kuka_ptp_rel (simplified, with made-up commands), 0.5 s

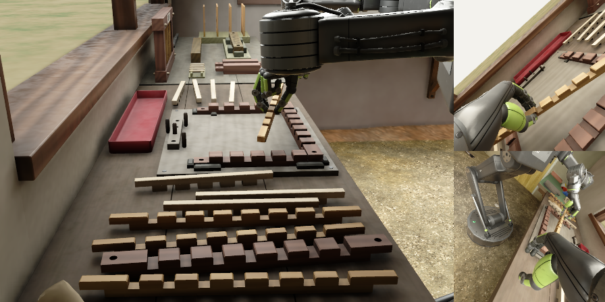R joints 85 64 -85 72 124 -97 -100, 440 -386 83, 0 0 -100, -35 94 0, 43, tips 15 18 124, 24 75 125, 7 76 125, -10 40 66, -21 39 59. L joints 86 20 -94 122 38 -100 105, 439 6 86, 18 -2 -98, -98 -9 -18, 9, tips 15 -34 124, 23 -58 125, 7 -58 125, -10 -43 56, -22 -42 50. Torso joints 368. Base. Camera 220 1016 378, 28 -89 -36, -95 -30 -1

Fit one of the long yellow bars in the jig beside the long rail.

R: PTP_REL {A1 -0.23, A2 -0.01, A3 -0.10, A4 0.21, A5 -0.07, A6 0.39, A7 -0.01}
R: GRIP(42.9)
L: PTP_REL {A1 2.41, A2 -14.58, A3 -5.18, A4 -12.79, A5 7.88, A6 -5.32, A7 16.13}
L: GRIP(0.0)
SET_torso({t1 2.9})
